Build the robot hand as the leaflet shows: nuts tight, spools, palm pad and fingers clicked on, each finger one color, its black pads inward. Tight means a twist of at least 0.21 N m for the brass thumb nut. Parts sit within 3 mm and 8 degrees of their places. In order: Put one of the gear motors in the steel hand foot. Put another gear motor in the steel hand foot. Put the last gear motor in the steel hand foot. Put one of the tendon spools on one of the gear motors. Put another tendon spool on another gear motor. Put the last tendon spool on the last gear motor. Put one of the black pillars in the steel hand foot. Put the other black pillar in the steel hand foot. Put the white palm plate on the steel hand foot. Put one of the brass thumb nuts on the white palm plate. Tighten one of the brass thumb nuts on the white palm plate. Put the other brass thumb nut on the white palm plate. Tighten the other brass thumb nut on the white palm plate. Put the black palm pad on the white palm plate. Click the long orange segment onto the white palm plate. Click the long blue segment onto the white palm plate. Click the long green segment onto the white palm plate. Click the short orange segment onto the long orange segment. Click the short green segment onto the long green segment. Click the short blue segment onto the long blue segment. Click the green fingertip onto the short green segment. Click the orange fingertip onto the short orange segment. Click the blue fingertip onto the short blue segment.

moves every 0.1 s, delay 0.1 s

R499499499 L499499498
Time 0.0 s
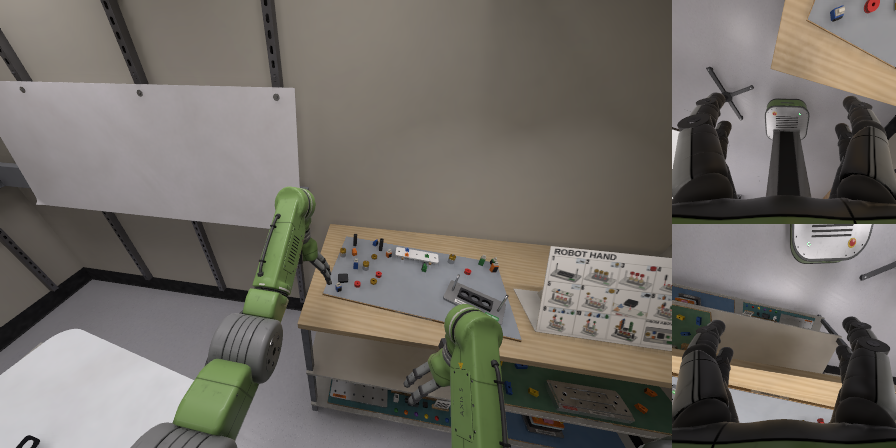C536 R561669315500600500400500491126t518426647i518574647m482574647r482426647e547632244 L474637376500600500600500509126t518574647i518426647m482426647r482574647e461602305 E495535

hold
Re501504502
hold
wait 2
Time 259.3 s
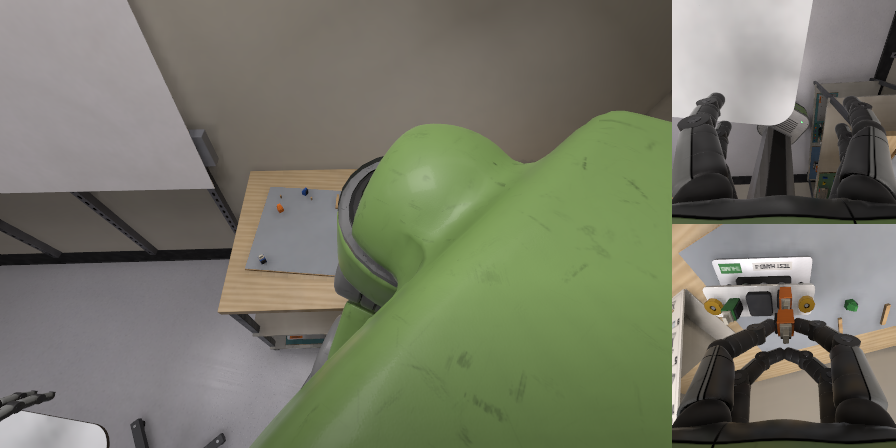C555 R555646362511597524409500541016t518485646i518516646m482505642r482494642e520625288 L353645232500600500504500600126t518574647i518426647m482426647r482574647e422609210 E444555

R500511499e498504495 Le500499500
R500511499
R500509499
R501507500
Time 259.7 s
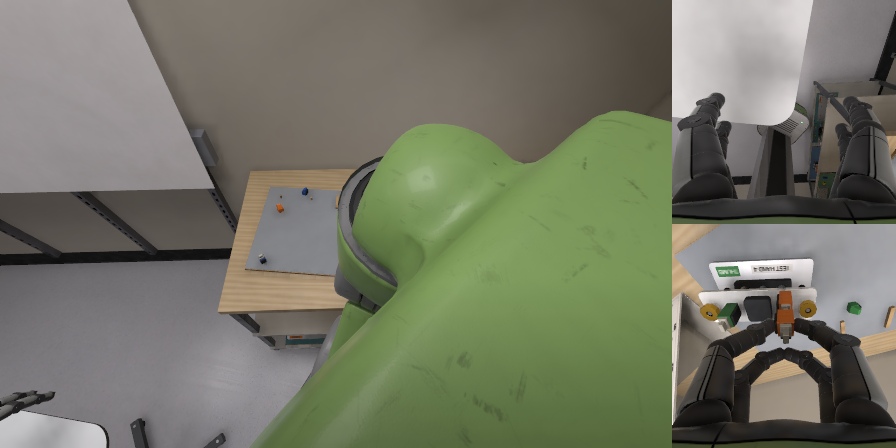C555 R555650362511597523409500542016t518485646i518516646m482505642r482494642e519627287 L353645232500600500504500600126t518574647i518426647m482426647r482574647e422609210 E444555

R501507499
R501505499
R501505499
hold
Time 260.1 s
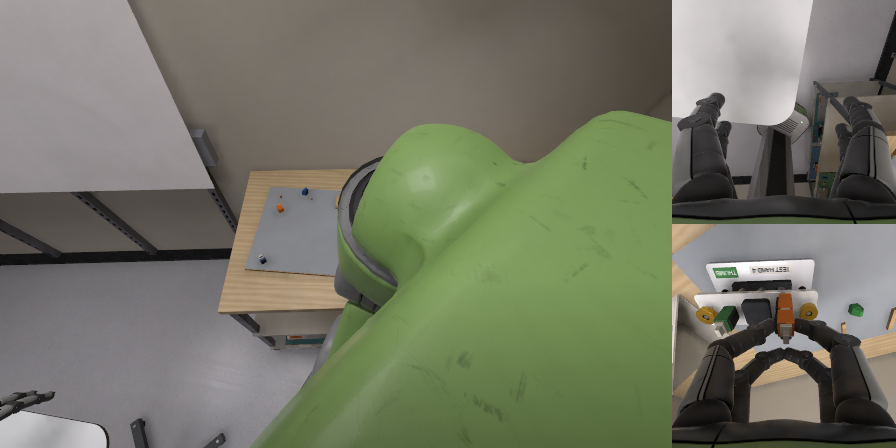C555 R555652362511597524409500542015t518485646i518516646m482505642r482494642e519628286 L353645232500600500504500600126t518574647i518426647m482426647r482574647e423609210 E444555

hold
R501500499
R501497499
R501497500
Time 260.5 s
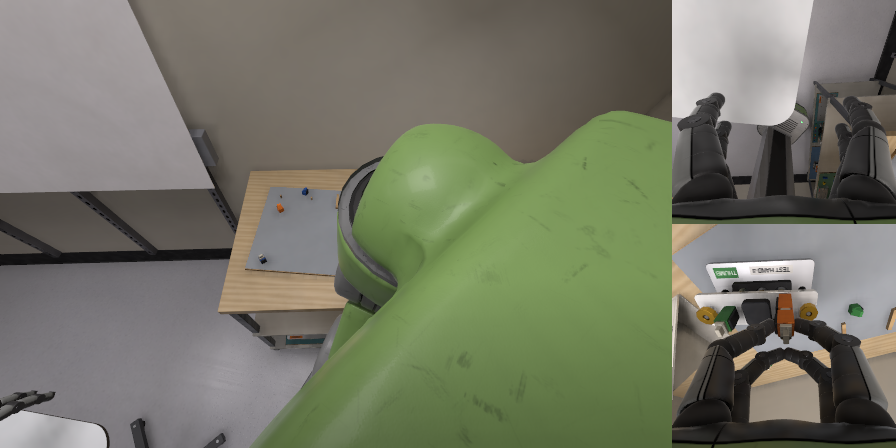C555 R555652362511597523409500542016t518485646i518516646m482505642r482494642e519628286 L353645232500600500504500600126t518574647i518426647m482426647r482574647e423609210 E444555

R501497499
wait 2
R501498499t500513495i500481492m500491496r500509496
R501499499t500504499i500493498m500497499r500503499
R501498499t500499500i500501500m500501500r500499500
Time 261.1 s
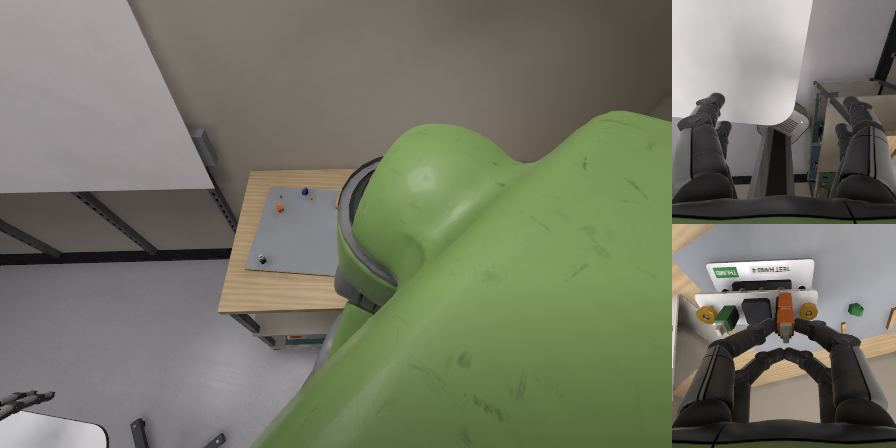C555 R555652362511597524409500542016t518485646i518517646m482505642r482494642e519628286 L353645232500600500504500600126t518574647i518426647m482426647r482574647e422609210 E444555

R501495499t500499500i500501500m500501500r500499500
R501483499t500498500i500501500m500502500r500498500
R501475500500501500500t500498500i500501500m500502500r500498500
R506488505501504500500t500495500i500505500m500508501r500492501
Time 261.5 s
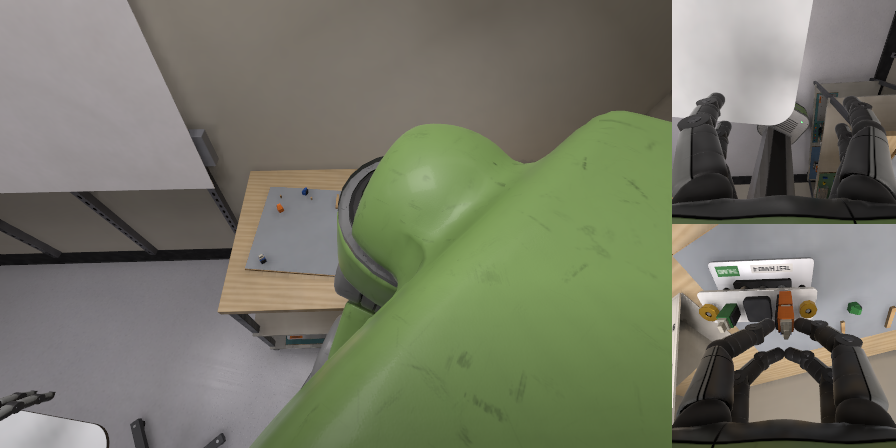C555 R555647362511596524409500542021t518482647i518519647m482508643r482492643e520625288 L353645232500600500504500600126t518574647i518426647m482426647r482574647e422609210 E444555

R512509513503508499500t500489500i500511500m500517503r500484503
R523519525505516497500t500487500i500513500m500521503r500480503
R532520536507523495500m500517503r500483503
R537520543507526494500t500495500m500510501
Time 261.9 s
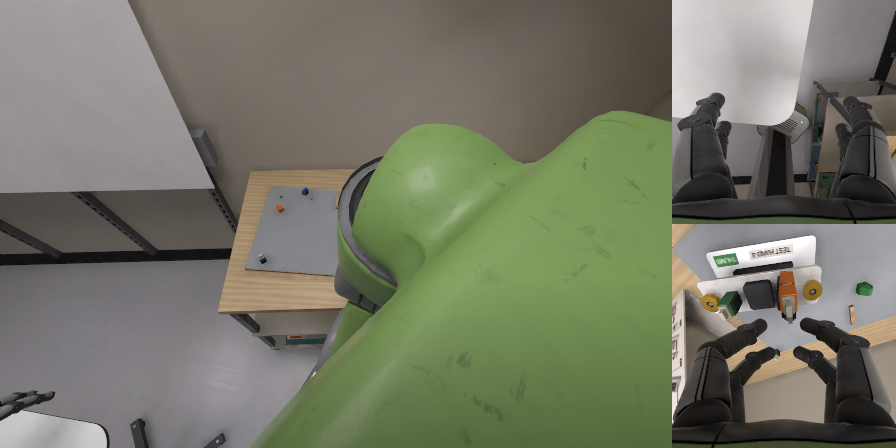C555 R562650370518595526418500557044t518470647i518530647m482525646r482475646e523630296 L353645232500600500504500600126t518574647i518426647m482426647r482574647e423609210 E444555

R538519545508527492500
R537519545508528491500m500502500r500498500
R537518545507528491500
R536518546506528490500m500501500r500499500
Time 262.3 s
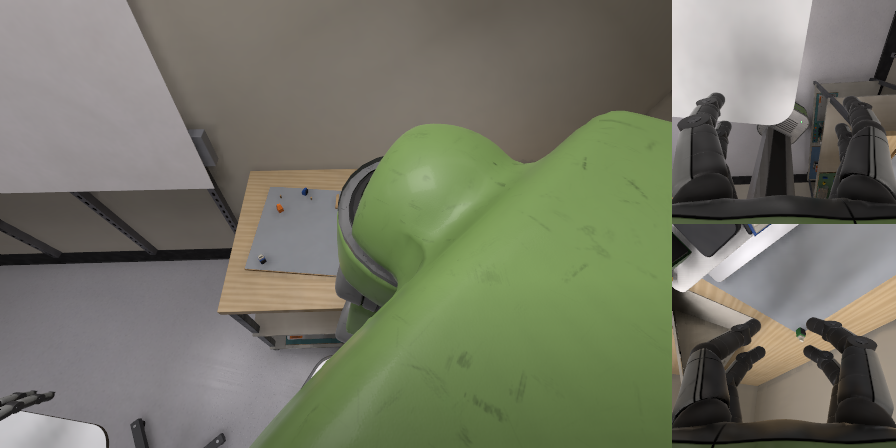C555 R578659389538590523448501585050t518467647i518533647m482532646r482468647e528631311 L353645232500600500504500600126t518574647i518426647m482426647r482574647e422609209 E444555

R536518545505528489500
R533518543504526490500
R530518540503523490500
R523518531503518492500e511460546
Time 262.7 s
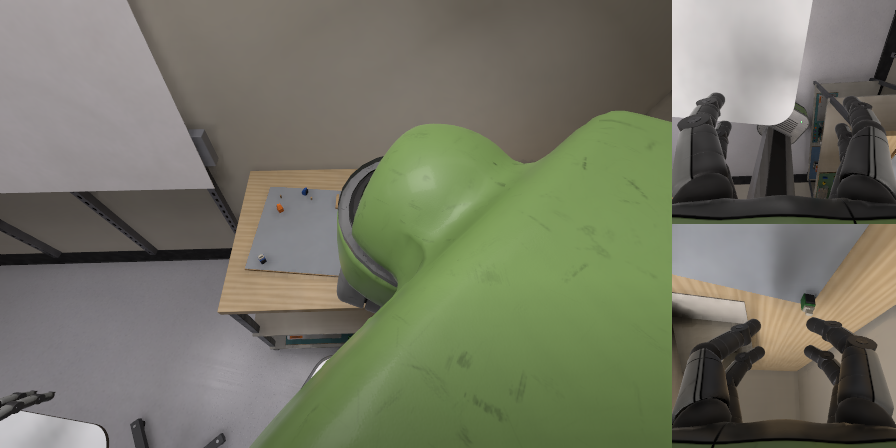C555 R592666406555583509481502598050t518467647i518533647m482533646r482467647e533624328 L353645232500600500504500600126t518574647i518426647m482426647r482574647e422609209 E444555

R516517520502512494500e510461537
R507511509502506497500
hold
R500499499
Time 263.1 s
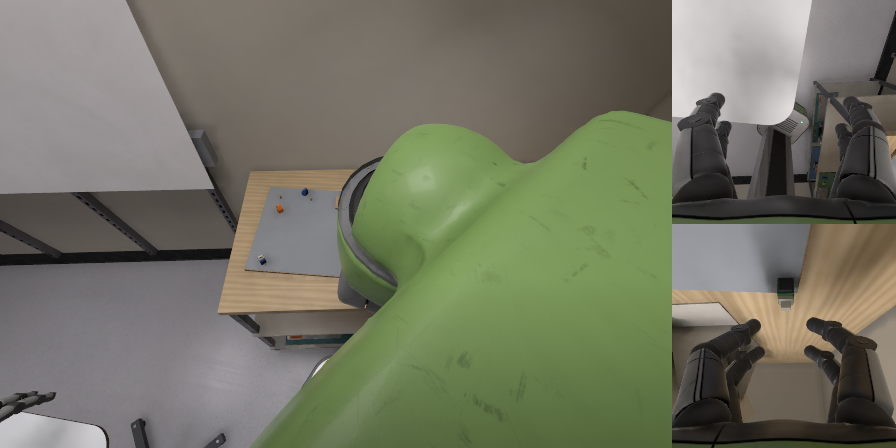C555 R600673415563577498502501600050t518467647i518533647m482533646r482467647e537609344 L353645231500600500504500600126t518574647i518426647m482426647r482574647e422609209 E444555

hold
R500501499t500502500i500498500m500499500r500502500
R499511499t500508500i500492500m500493500r500507500
R499522500500499501500t500512500i500487500m500488500r500512500
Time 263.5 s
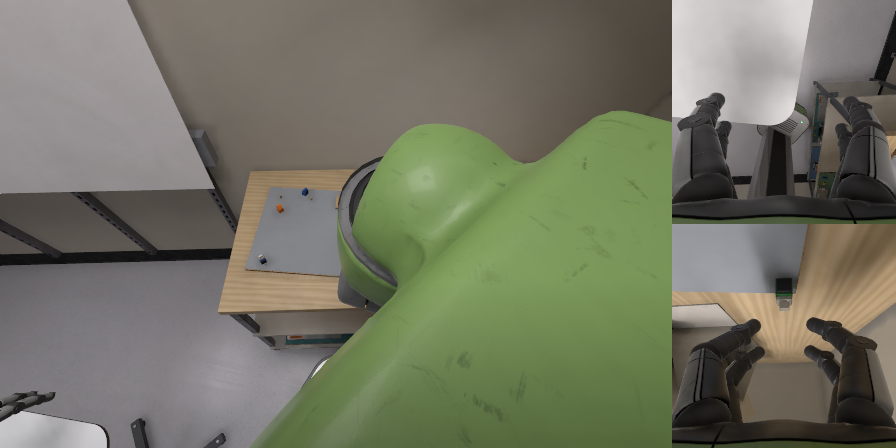C555 R600674416563577499501500600048t518468647i518532647m482532646r482468647e537609345 L353645232500600500504500600126t518574647i518426647m482426647r482574647e422609209 E444555

R499523500t500513500i500487500m500488500r500512500
R500517499501499500500t500513500i500487500m500488500r500512500
R499510498t500506500i500494500m500489500r500511500e502490506
R499504498t500506500i500494500m500495500r500506500e501491505
